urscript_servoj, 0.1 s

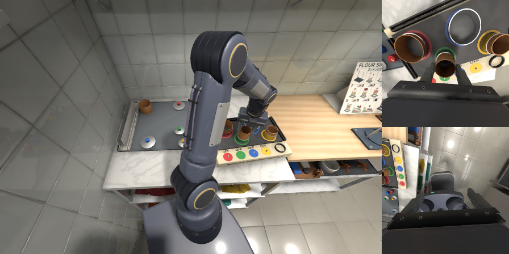R joints -33 16 10 68 -18 109 39, 369 -79 463, 0 0 -100, 0 -100 0, 110. L joints 10 18 -13 105 -19 50 41, 403 376 135, 0 0 -100, 79 -61 0, 50. Torso joints 530. Base. Head 68 52. Camera 0 71 717, 23 57 -79, 93 -37 0
servoj([-0.5720, 0.2792, 0.1817, 1.1883, -0.3213, 1.9088, 0.6809]) # right
rq_move(0) # right
servoj([0.1681, 0.3173, -0.2350, 1.8385, -0.3280, 0.8807, 0.7231]) # left
rq_move(139) # left
set_torso([0.530])
set_base([0.000, 0.000, 0.0000])
set_head([1.1864, 0.9089])

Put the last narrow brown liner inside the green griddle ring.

servoj([0.1721, 0.3291, -0.2365, 1.8440, -0.3283, 0.8622, 0.7237]) # left
rq_move(143) # left
set_base([0.000, 0.000, -0.0002])
set_head([1.1842, 0.9082])
